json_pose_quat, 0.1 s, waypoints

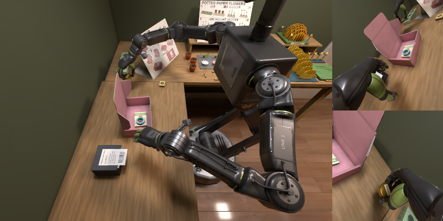R 591 -248 912, 3 0 -100, 94 33 3, 45, tips 15 16 124, 22 75 126, 4 76 125, -12 69 121, -27 72 110. L 486 231 925, 11 -12 -99, -69 71 -16, 77, tips 15 -1 124, 21 -93 125, 4 -93 125, -13 -93 122, -27 -94 107. Base. Camera 476 556 1533, -11 -63 -77, -99 14 2
{"right": {"position": [0.591, -0.248, 0.912], "rotation": [0.014, 0.577, 0.817, 0.010], "gripper": 0.045, "thumb": [0.015, 0.016, 0.124], "index": [0.022, 0.075, 0.126], "middle": [0.004, 0.076, 0.125], "ring": [-0.012, 0.069, 0.121], "little": [-0.027, 0.072, 0.110]}, "left": {"position": [0.486, 0.231, 0.925], "rotation": [0.030, -0.374, 0.924, -0.075], "gripper": 0.077, "thumb": [0.015, -0.001, 0.124], "index": [0.021, -0.093, 0.125], "middle": [0.004, -0.093, 0.125], "ring": [-0.013, -0.093, 0.122], "little": [-0.027, -0.094, 0.107]}, "base": [0.000, 0.000, 0.000]}

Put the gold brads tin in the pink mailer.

{"right": {"position": [0.508, -0.212, 0.912], "rotation": [0.009, 0.573, 0.819, 0.009], "gripper": 0.030, "thumb": [0.016, 0.029, 0.122], "index": [0.021, 0.067, 0.124], "middle": [0.005, 0.071, 0.124], "ring": [-0.012, 0.069, 0.122], "little": [-0.027, 0.073, 0.110]}, "left": {"rotation": [0.029, -0.376, 0.923, -0.075], "gripper": 0.078, "ring": [-0.013, -0.094, 0.122]}}
